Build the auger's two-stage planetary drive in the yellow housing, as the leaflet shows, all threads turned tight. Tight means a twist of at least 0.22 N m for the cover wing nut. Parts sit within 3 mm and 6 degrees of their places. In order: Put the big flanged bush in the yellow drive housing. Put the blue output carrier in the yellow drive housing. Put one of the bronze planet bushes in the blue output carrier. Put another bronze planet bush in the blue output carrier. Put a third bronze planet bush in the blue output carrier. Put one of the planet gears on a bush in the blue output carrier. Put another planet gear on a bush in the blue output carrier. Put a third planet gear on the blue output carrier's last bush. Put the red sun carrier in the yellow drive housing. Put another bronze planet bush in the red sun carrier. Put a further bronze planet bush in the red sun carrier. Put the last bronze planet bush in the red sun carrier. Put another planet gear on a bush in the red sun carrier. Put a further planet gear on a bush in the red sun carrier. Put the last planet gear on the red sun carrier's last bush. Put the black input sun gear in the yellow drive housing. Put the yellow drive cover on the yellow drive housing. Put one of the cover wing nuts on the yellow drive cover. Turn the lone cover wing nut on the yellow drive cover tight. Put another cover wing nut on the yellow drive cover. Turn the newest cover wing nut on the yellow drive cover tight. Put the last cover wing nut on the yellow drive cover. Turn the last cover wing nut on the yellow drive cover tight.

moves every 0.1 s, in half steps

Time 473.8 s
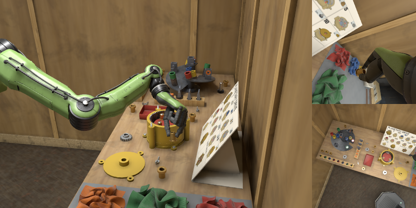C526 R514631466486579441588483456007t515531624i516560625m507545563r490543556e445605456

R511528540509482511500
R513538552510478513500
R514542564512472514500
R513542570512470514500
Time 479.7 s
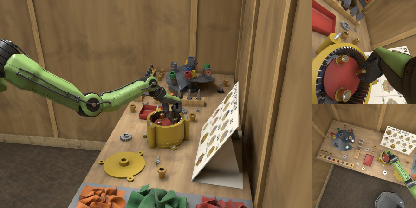C526 R520667557524593471576500565007t516531624i516561626m507545563r490543556e435623506

hold
Rt500505499i500495499
Rt500501500i500500501
Rt500499500i500501500
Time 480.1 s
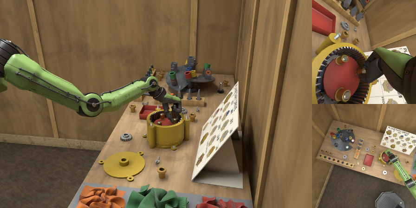C526 R520667557524593471576500565008t516531624i516562626m507545563r490543556e435623506

Rt500498500i500502499
hold
hold
Ri500502500m500500501r500500501
Rt500501500i500501500m500499505r500499505
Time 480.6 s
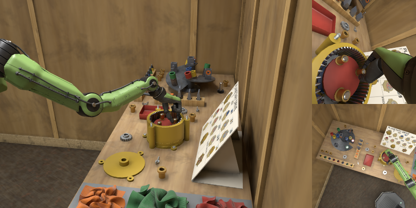C526 R520667557524593472576500565011t516529624i516564625m507545563r490543556e435623506

R498490500t499500500m500499504r500497506
R498474500500502500500i499500500r500498506
R492452501502506500500t499500500m500500502r500499504
R479434505504508501500r500500503
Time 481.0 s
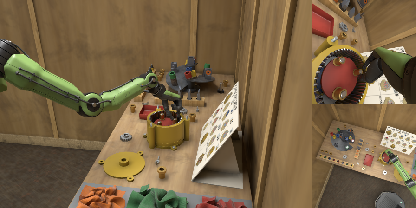C526 R519661557524593472577500563010t515529624i515565625m507544567r490540563e435622506

R473434509507514505500m500498504r500500502
R474448513513520508500m500498504r500500502
R480462514517524508500
R484474514517524508500m499500502
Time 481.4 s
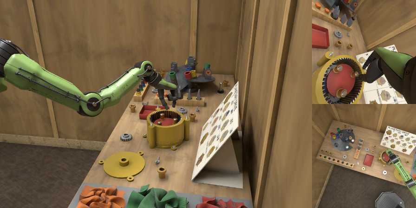C526 R514650559516596477585498553009t515529624i515565625m507542571r490540566e435622506

R489482511515520508500
R493488509511514505500m500501502
R495492505506508503500
hold
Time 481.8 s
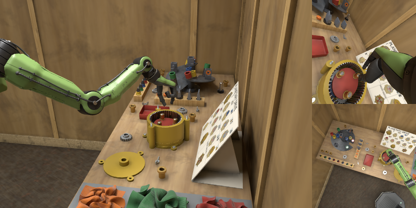C526 R512647561510598484590498543009t515529624i515565625m507542573r490540566e436621507

Rm500501501
R500500500500500500500
hold
B503500502
B511500508
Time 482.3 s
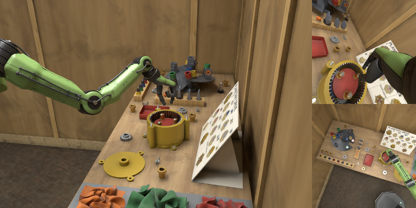C526 R512647562510598484590497543010t515529624i515565625m507543574r490540566e436621508

B523500516
B535501525
R503506508 B545501533
B554502538
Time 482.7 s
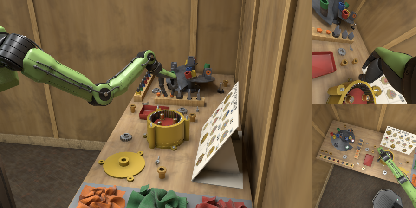C526 R514647590511598485587498550010t515529624i515565625m507543574r490540566e442621526

B560502542
R500498502 B565503545
B567503546
B567503546
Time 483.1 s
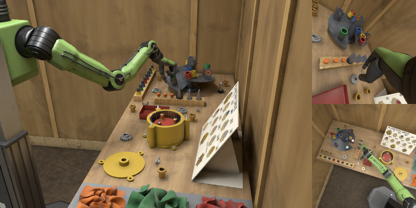C526 R514647638513598487579498561010t515529624i515565625m507543574r490540566e451621564

B564503544
B558502541
B551502535
B542501529
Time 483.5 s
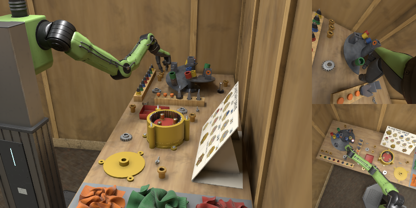C526 R509647679515598488571498570010t515529624i515565625m507543574r490540566e454621600

B531501522
R499498496 B519501513
R499496492
hold
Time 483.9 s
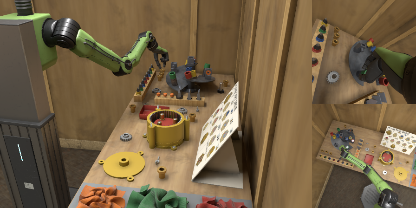C526 R507647690515598488569498572010t515529624i515565625m507543574r490540566e455621613

hold
hold
hold
hold
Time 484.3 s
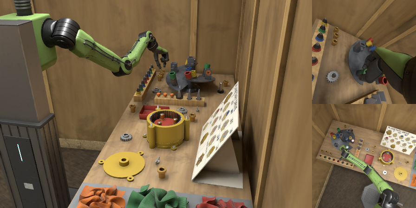C526 R506647690515598489569498572010t515529624i515565625m507543574r490540566e455621612

hold
hold
hold
hold
